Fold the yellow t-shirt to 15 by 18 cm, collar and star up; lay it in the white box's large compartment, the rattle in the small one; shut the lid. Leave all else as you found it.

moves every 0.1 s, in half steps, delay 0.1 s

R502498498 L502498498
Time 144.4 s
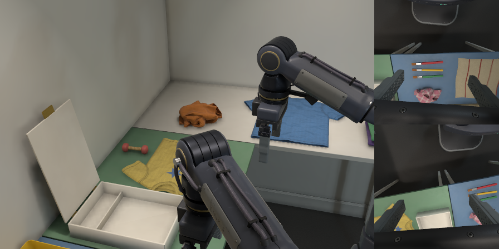C530 R549631451500600500460500408110e610600411 L507644379500600500460500408110e539603310

B501498500
B502493501
B504487501
B506480502
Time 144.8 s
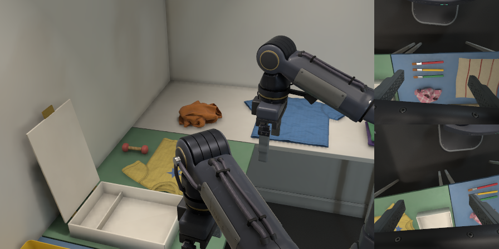C530 R549631453500600500460500408110e610600412 L507644380500600500460500408110e539603311

B509473503
B511467504
B513461504
B514456504
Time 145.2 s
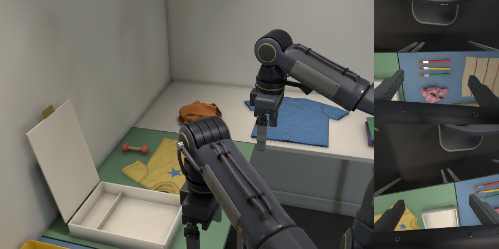C530 R549631465500600500461500408110e610600423 L508644392500600500461500408110e541603322

B516450505
B518446505
B519442506
B520438506
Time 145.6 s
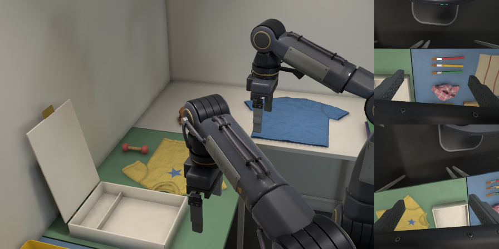C530 R550631487500600500462500407110e611600445 L510644414500600500462500407110e543603343

B521435507
B522433506
B523431507
B523430507
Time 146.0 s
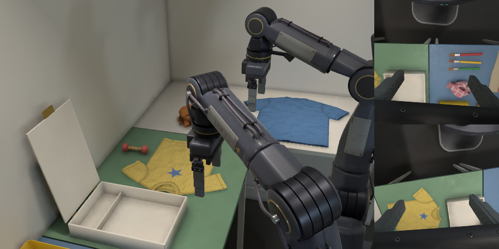C530 R550631516500600500464500407110e612600474 L511644442500600500464500407110e546603371

B523428507
B523429507
B523431507
B522433507
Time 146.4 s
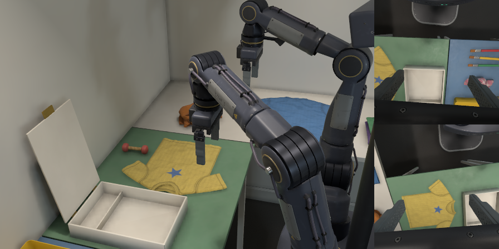C530 R549632547500600500466500406110e613600506 L512644472500600500466500406110e549603401

B521434507
B520439506
B519442506
B518445505
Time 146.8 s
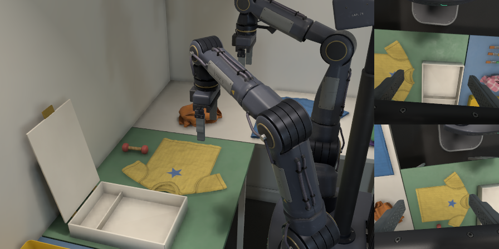C530 R548631574500600500468500405110e612600535 L513644499500600500468500405110e551603429

B516450505
B515454505
B513460504
B511466503
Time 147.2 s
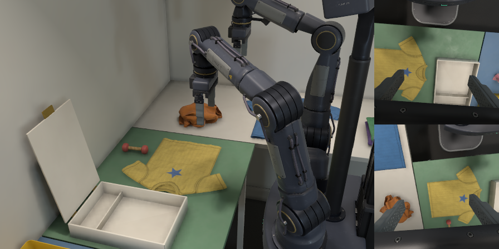C530 R547631595500600500469500405110e612600558 L513644519500600500470500405110e552603451

B509474502
B507480502
B505486502
B502493501
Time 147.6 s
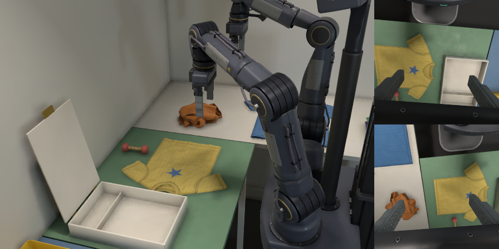C530 R546631606500600500470500405110e611600571 L512644530500600500470500405110e552603464

hold
hold
hold
hold
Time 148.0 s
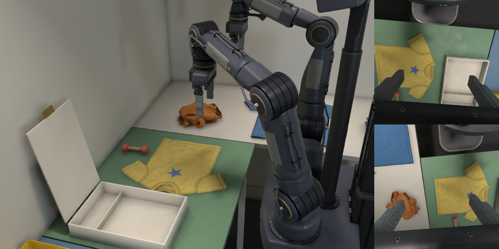C530 R546631607500600500470500405110e611600573 L513644530500600500470500405110e552603465

hold
hold
R502500498500498500500 L502500498500502500500
R498512500500486500500 L500510500500514500500
R492526501500472500495 L496522504500528500495
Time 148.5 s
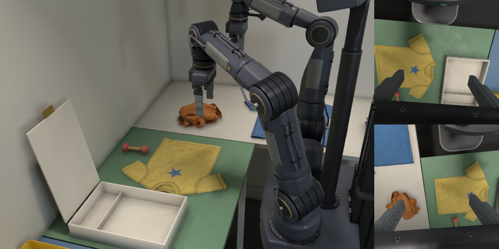C530 R546631607500600500470500405110e611600573 L513644531500600500470500405110e552603466

R488536503500466500500 L493530505500534500500
R485540504500464500493 L493532505500536500493
R483546504500464502500 L491536505500536500500
R481550504500464502497e500504516 L489540507502536502497
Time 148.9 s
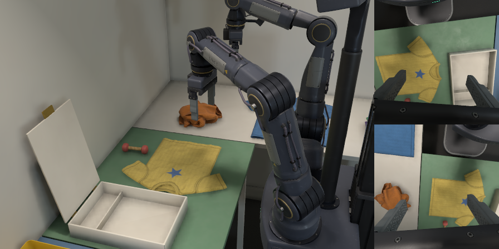C530 R543639608501600500493500400103e613601579 L511650532501600499449500414103e550604466

R481556504502464500500e490498499 L489546507500534502500
R479556506502466500500e484498498 L489546507500534500500
R477560508500466500500 L487548509500536500500
R477564508500466502495 L487550509500536500495
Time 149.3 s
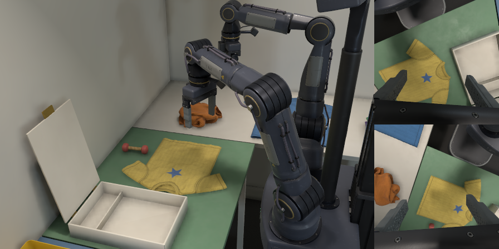C530 R539650609500600500519500402100e611602581 L508659534500600499428500430100e548605467

R477564506500464502500 L489552509500534500500
R475564505500464500500 L487552509502534500500
R475564507500466500500 L485552506502534500500
R475562505500466502495 L487552507500534500495
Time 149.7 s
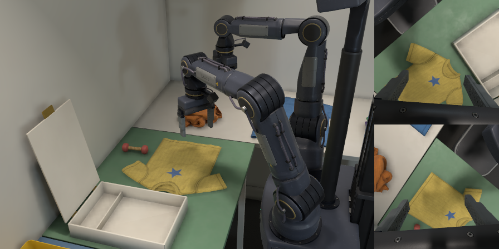C530 R534665611501600500544500410095e604601579 L505671536500600500413500452095e544606468

R477562506500464502500e452502479 L489552509500536500500
R479562506500464502500e441504469 L489550509500536502500
R479556506502466502500e439506467 L487546509500534502500
R479554506502464500495e439510471 L489546507500534500495
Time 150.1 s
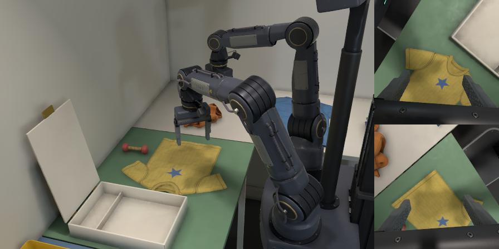C530 R528679613500600499566499425090e594601574 L502682538500600500403500476090e540608471

R481552506500464500500e442512480 L489542507500536500500
R481550504500464502500e446514482 L489538507502536500500
R485542504500466502500e443516470 L493534507502534500500
R488538503500464500495e427526448 L494532503500534500495
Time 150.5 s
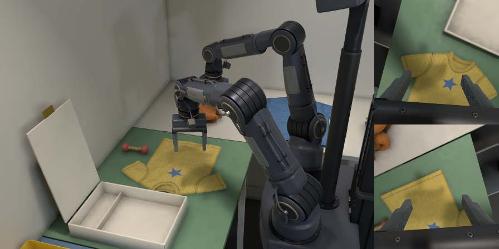C530 R524690614500600500583500444085e581604569 L499691540500600500400500502085e535611473

R490532503500464500500e413540430 L494526503500536500500
R492524501500466500500e403558415 L494520503500534500500
R494512501502478502500e430546438 L498510502500520502500
Re473520475
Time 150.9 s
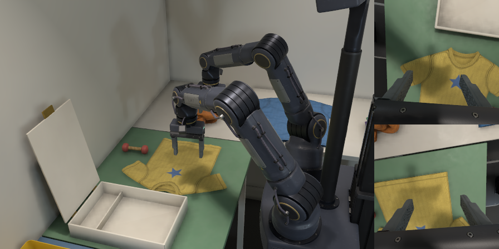C530 R521698615501600499594499467080e564612555 L498698541500600500404501527080e531613475

hold
hold
hold
L500500498
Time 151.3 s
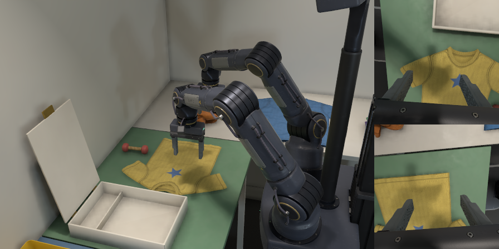C530 R521698615500600500595500470080e560614552 L498698541500600500404500530080e531613475

R504498498
L502500496
hold
L502498498
hold
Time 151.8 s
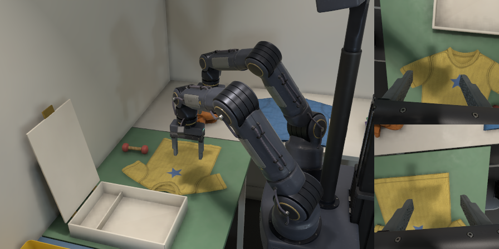C530 R521698615500600500595500470080e561614552 L498698541500600500404500529080e531613475

hold
R500502498500500500494 L500514500500500500494
R500504498 L500528502
Re501498506 L500524502
hold
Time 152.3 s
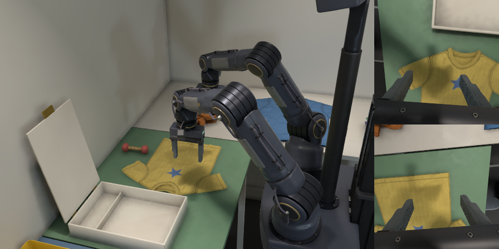C530 R521699615500600500595500470080e560614552 L497702541500600500404500529075e530614476

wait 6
L502498500
hold
hold
hold
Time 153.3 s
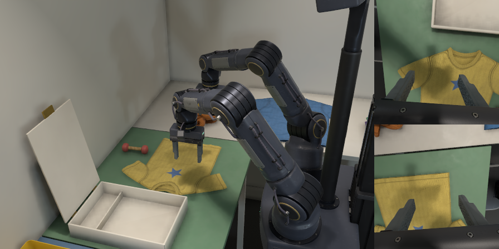C530 R521699615500600500595500470074e561614553 L497702541500600500404500529074e529614476

hold
R502492500502500502500
R502484500
R502476500504500504500
R500468502505500507500
R502458502507502509500
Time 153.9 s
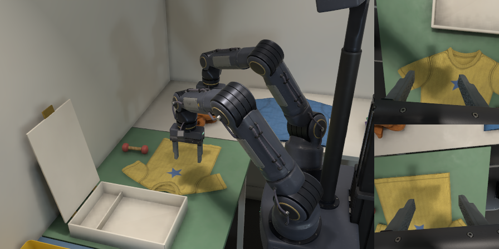C530 R521696615498600502595502470074e563613552 L497702541500600500404500529074e529614476

R504450502507502511500e543480495
R506446503507502513500e551476497
R510440505506502515500e557476498
R511436505508502517500e561476499
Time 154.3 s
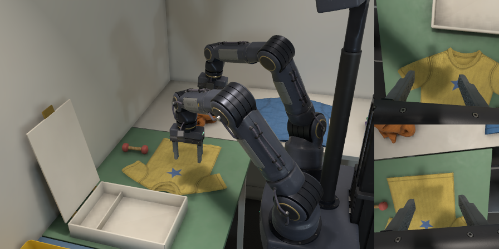C530 R521686616490599507595511469074e572609550 L497702541500600500404500529074e529614476

R515436508506504519500e566476503
R519436510504506519500e569478510
R521440512502506518500e573480516
R525444515500506518500e576482524
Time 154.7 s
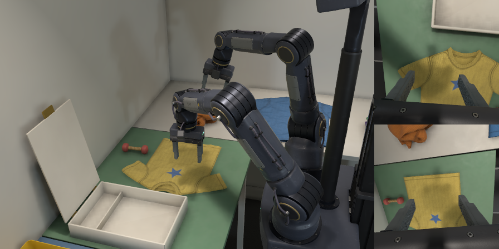C530 R524673618478597512591525467074e586604551 L497702541500600500404500529074e529614476

R526452517498506518500e577484533
R526464519496506518500e574488540
R524476521494506515500e569494548
R523488525491506513500e564498557
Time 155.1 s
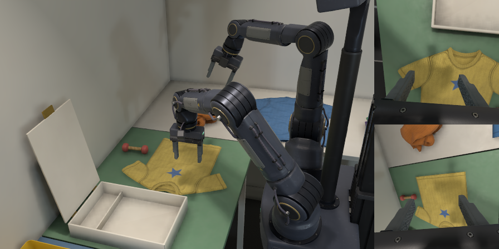C530 R529662621465593512585537463074e602600557 L497702541500600500404500529074e529614476

R519500526489504511500e555502566
R514514524487504509500e547504571
R506528519487504505500e534508574
R498540518486502500500e522512579 L502498498
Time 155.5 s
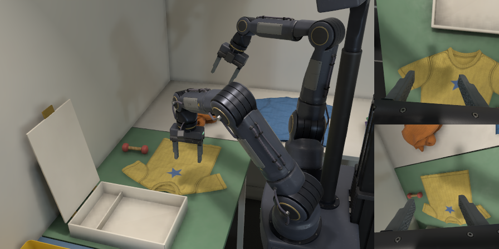C530 R532662627458590506581541457074e614600570 L497702541500600500404500529074e529614476

R493550513486500496500e506516577
R487558507487500493500e496518576
R484564500489498491500
R479570494491496489500
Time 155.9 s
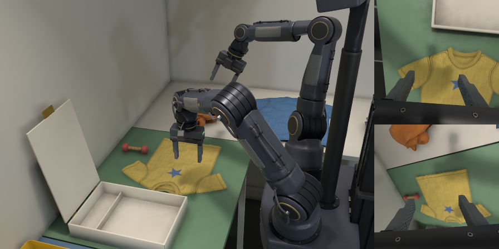C530 R531673630459591497581534452074e617604587 L497702541500600500404500529074e529614476

R477572487494494485500e463518558
R478572481496494483500e454516549
R478570478498494484500e448516539
R480568478500492484500e444516530
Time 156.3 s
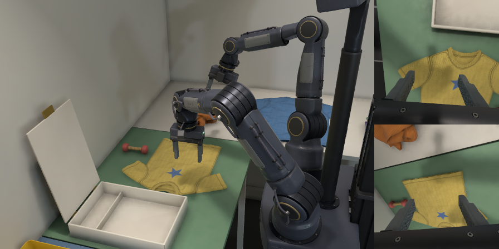C530 R526689628469595490586523454074e609607599 L497702542500600500404500529074e529614476

R481564476504490482500e441514522
R483558474506492483500e442512516
R487554474506492485500e443512508
R488548477508492485500e445510502
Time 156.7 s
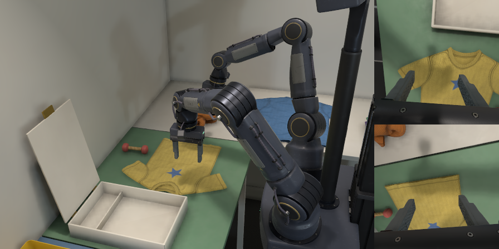C530 R521703624483598490591512459074e597610605 L497702541500600500404500529074e529614476

R490542479507492487500e448508496
R492536481507492487500e452508493
R496530483509492489500e461508492
R496524485509492491500e467506490
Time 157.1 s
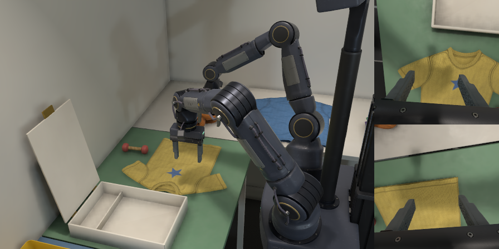C530 R519713620494600494594504465074e586612604 L497702541500600500404500529074e529614476

R497518488507494495500e471504491
R499514492504496496500e477502491
R501510494504498496500
R500504496
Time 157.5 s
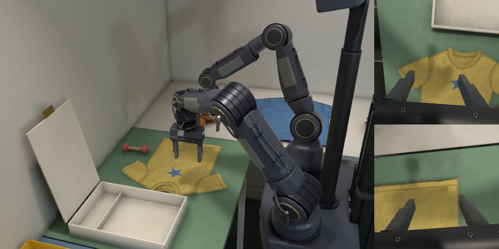C530 R518717617499600499595501470074e581613602 L497702541500600500404500529074e530614476

hold
hold
hold
R500508498500500500494 L500518500502500500494
R500518498500500500488 L498540504502502500488
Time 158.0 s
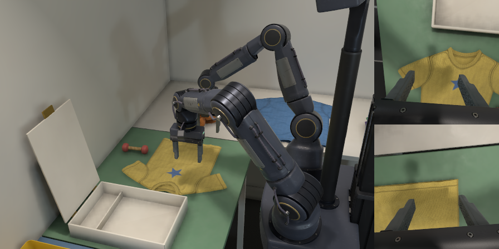C530 R518718617500600500595500470074e580613602 L497702541500600500404500529074e529614476

R500526500 L493556505
R500528500500500500482 L493566505500500500482
R500532500 L495570506
R500534498500500500493 L495574508500500500494
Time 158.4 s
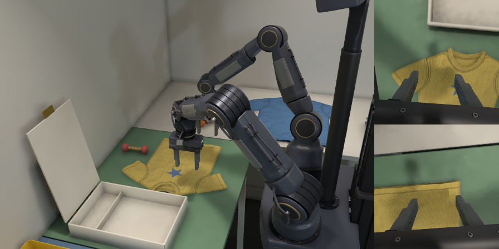C530 R518723617500600500595500470057e577615603 L496713543500600500405500530056e525617480

R500534498 L495570508
R500532498502500500494 L495566506500500500494
R500528500 L498554504
R500524498 L498544502502500500500
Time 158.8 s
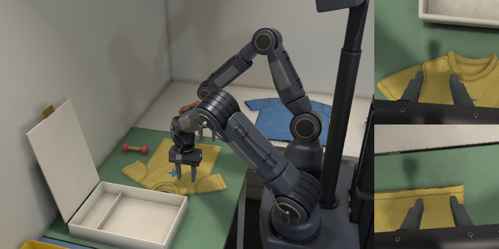C530 R517731617500600500595500470044e572618604 L495728544500600500405500530044e520623486

R500522498 L500532500
R502518498 L500520498
R502516498 L502516498
R502514498 L502514498
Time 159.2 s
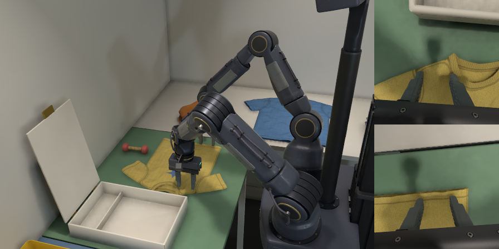C530 R517736617500600500595500470044e569620605 L494736545500600500405500530044e517627489

R500512498 L502514498
R500512498 L500512498
R500508500 L500508498
R502506500 L500506498
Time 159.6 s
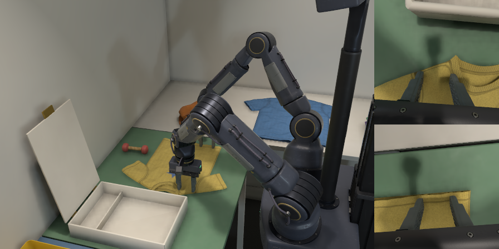C530 R517739617500600500595500470044e567621606 L495739545500600501405500530044e516628490

R502502498
hold
hold
R502502498500498500493 L502500498500500500493
hold
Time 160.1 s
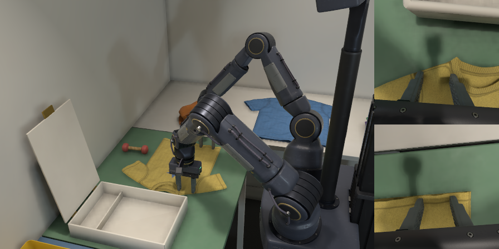C530 R517740617500600501595500470044e567622606 L494740545500600501405500530044e516629490

hold
R502502498500500500504 L500502498500500500504
hold
hold
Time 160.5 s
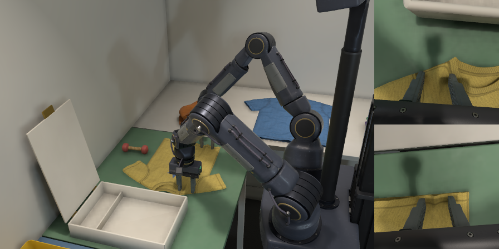C530 R517740617500600501596500471037e567622606 L494740545500600501405500530038e516629490

R502502498500500500495 L502500498500500500495
hold
hold
hold
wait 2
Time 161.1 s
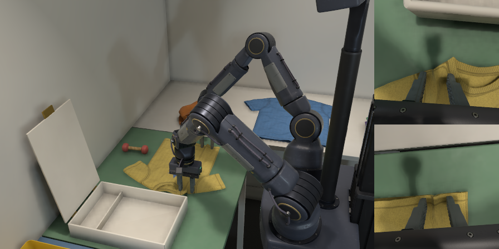C530 R517740617500600501596500471033e567622606 L495740545500600501405500530033e516629490

R502502498500502500494 L500502500500500500495
hold
hold
hold
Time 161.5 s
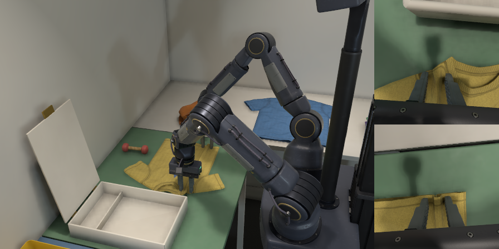C530 R517740617500600501595500470027e567622606 L494740545500600501405500530028e516629490

R500502498500500500496 L502500498500500500495
hold
hold
hold
R502502498500500500494 L500502498500500500495
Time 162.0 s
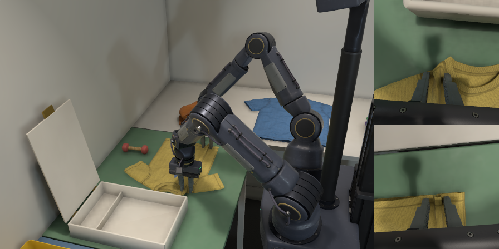C530 R517740617500600501595500470023e567622606 L495740545500600501405500530023e516629490

hold
hold
hold
R502502498500500500494 L502500498500500500493
hold
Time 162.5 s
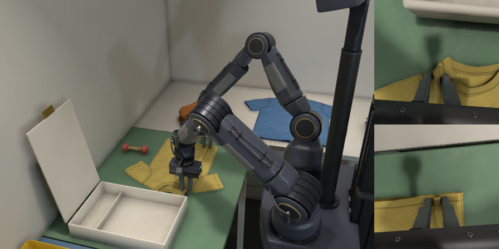C530 R517740617500600501595500470017e567622606 L494740545500600501405500530019e516629490

hold
hold
R502502498498500500494 L500502498500500500494
R502502498498500500494 L500502498500500500494
hold
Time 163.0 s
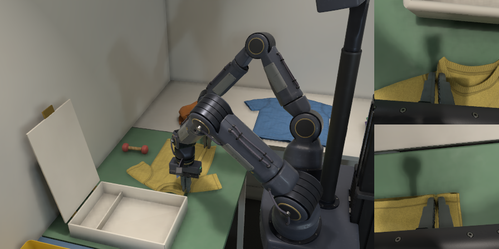C530 R517740617500600500595500470004e567622606 L494740545500600501405500530005e516629490

hold
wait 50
R504490498 L504490496
R506476497 L506476497
R509464495 L508464497
